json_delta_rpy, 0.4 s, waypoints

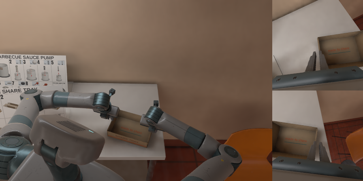R 596 -104 82, 34 2 -94, 7 -100 0, 13. L 578 145 82, 34 2 -94, 7 -100 1, 13. Camera -116 -219 1165, 64 21 -74, 36 -93 5

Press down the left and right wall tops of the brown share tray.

{"right": {"position": {"x": -0.8, "y": -0.5, "z": -9.8}, "rotation": {"roll": 0.1, "pitch": -0.1, "yaw": 0.0}}, "left": {"position": {"x": -0.4, "y": 0.8, "z": -10.1}, "rotation": {"roll": 0.1, "pitch": 0.0, "yaw": 0.0}}}
